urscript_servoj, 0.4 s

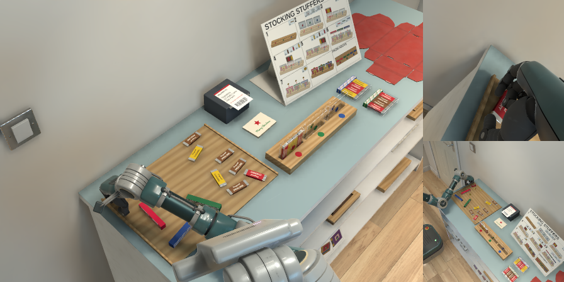R joints 40 19 -25 83 18 -78 22, 670 -148 30, 0 0 -100, 100 -1 0, 17, tips 17 25 107, 17 69 108, 6 44 74, -10 40 66, -21 39 60. Torso joints 719. Base. Camera -95 227 1149, 49 -49 -73, -72 -69 -2
servoj([0.6918, 0.3316, -0.4406, 1.4527, 0.3165, -1.3676, 0.3884])
rq_move(211)
set_thumb([0.017, 0.025, 0.107])
set_index([0.017, 0.069, 0.108])
set_middle([0.006, 0.044, 0.074])
set_ring([-0.010, 0.040, 0.066])
set_little([-0.021, 0.039, 0.060])
set_torso([0.719])
set_base([0.000, 0.000, 0.0000])

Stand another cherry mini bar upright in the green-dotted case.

servoj([0.6513, 0.3414, -0.4378, 1.4337, 0.3122, -1.3099, 0.3813])
set_ring([-0.010, 0.040, 0.065])
set_base([0.000, 0.000, -0.0002])
